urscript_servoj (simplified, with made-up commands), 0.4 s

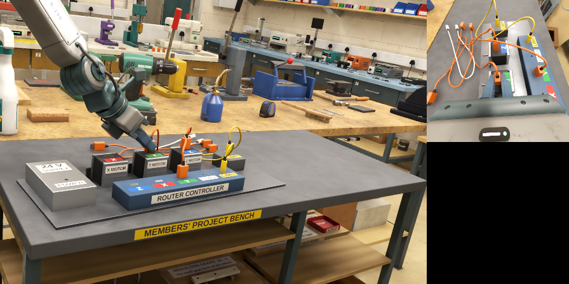R joints -21 14 -23 132 -36 -15 -145, 579 10 83, 73 6 -68, 9 -100 1, 13. Torso joints 469. Base. Camera 110 -858 398, 58 77 -28, 82 -56 15
servoj([-0.3602, 0.2515, -0.4079, 2.2954, -0.6347, -0.2572, -2.5388])
rq_move(226)
set_torso([0.469])
set_base([0.000, 0.000, 0.0000])

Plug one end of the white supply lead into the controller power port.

servoj([-0.3587, 0.2399, -0.4023, 2.2926, -0.6436, -0.2369, -2.5348])
rq_move(200)
set_base([0.000, 0.000, 0.0002])
